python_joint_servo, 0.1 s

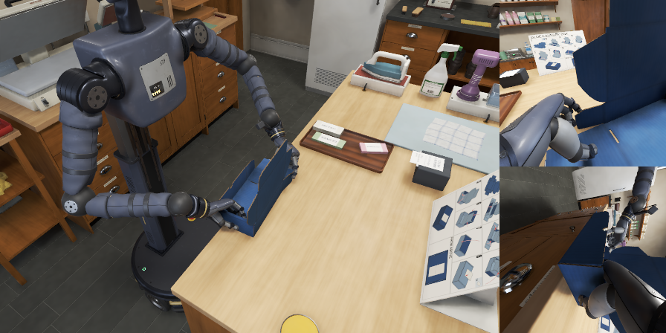R joints -3 28 -24 109 50 -44 -89, 465 -115 903, 69 4 -73, -5 100 1, 3, tips 9 40 121, 20 57 124, 4 59 124, -12 59 121, -28 59 109. L joints 16 53 -50 106 19 -23 72, 498 171 925, 16 -53 -83, -98 0 -18, 41, tips 15 -8 124, 15 -85 125, 6 -44 75, -10 -40 66, -22 -39 59. Torso joints 847. Base. Camera 870 -669 1799, -39 62 -68, 85 52 -1
right.servo_j([-0.049, 0.483, -0.411, 1.899, 0.870, -0.767, -1.555])
right.gripper.move(0.003)
right.move_thumb(0.009, 0.040, 0.121)
right.move_index(0.020, 0.057, 0.124)
right.move_middle(0.004, 0.059, 0.124)
right.move_ring(-0.012, 0.059, 0.121)
right.move_little(-0.028, 0.059, 0.109)
left.servo_j([0.283, 0.927, -0.881, 1.846, 0.332, -0.398, 1.250])
left.gripper.move(0.041)
left.move_thumb(0.015, -0.008, 0.124)
left.move_index(0.015, -0.085, 0.125)
left.move_middle(0.006, -0.044, 0.075)
left.move_ring(-0.010, -0.040, 0.066)
left.move_little(-0.022, -0.039, 0.059)
torso.move(0.847)
base.move(0.000, 0.000, 0.000)

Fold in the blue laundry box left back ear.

right.servo_j([-0.039, 0.477, -0.423, 1.858, 0.878, -0.764, -1.570])
right.gripper.move(0.000)
right.move_thumb(0.020, 0.069, 0.107)
right.move_index(0.020, 0.040, 0.117)
right.move_middle(0.005, 0.051, 0.121)
right.move_ring(-0.012, 0.056, 0.120)
right.move_little(-0.028, 0.058, 0.108)
left.servo_j([0.165, 0.945, -0.810, 1.926, 0.252, -0.418, 1.289])
left.gripper.move(0.042)
left.move_little(-0.021, -0.039, 0.059)
torso.move(0.846)
